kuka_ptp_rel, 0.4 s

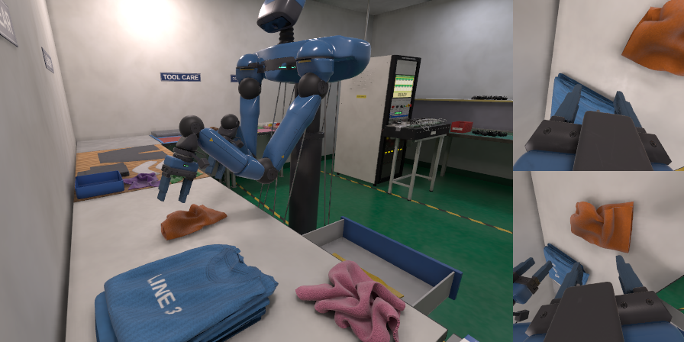R joints -40 5 135 -8 -108 98, 419 27 965, 49 23 -84, -74 -39 -54, 63. L joints -5 29 102 -4 -109 -77, 636 179 966, 37 3 -93, -91 -17 -37, 62. Torso joints 627. Base. Camera 848 939 1278, -55 -78 -29, -82 57 -1

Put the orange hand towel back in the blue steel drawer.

R: PTP_REL {A1 0.17, A2 -0.11, A3 0.14, A4 0.14, A5 0.03, A6 -0.07}
L: PTP_REL {A1 -0.15, A2 0.03, A3 -0.01, A4 -0.12, A5 -0.03, A6 0.07}
SET_base({forward 0.0, left -1.0, turn_left -1.21})
